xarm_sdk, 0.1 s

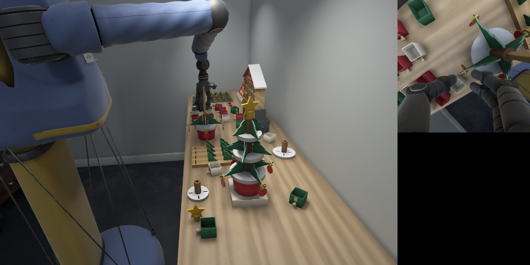R 672 309 150, -2 0 -100, -76 -65 1, 29, tips 0 -26 176, 15 25 178, -15 25 178. Base. Camera 356 -969 611, 18 88 -43, 97 -23 -6
arm.set_servo_cartesian([671.8, 309.3, 150.1, 179.3, 0.5, -49.8])
arm.set_gripper_position(160)
arm.move_thumb(0.0, -26.4, 176.2)
arm.move_index(15.2, 24.8, 178.2)
arm.move_middle(-15.2, 24.6, 178.3)
base.move(0.0, 0.0, 0.0)

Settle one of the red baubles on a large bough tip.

arm.set_servo_cartesian([671.8, 310.2, 143.7, 179.5, 0.0, -67.4])
arm.move_thumb(0.0, -26.8, 176.2)
arm.move_index(15.2, 24.9, 178.1)
arm.move_middle(-15.2, 24.5, 178.4)
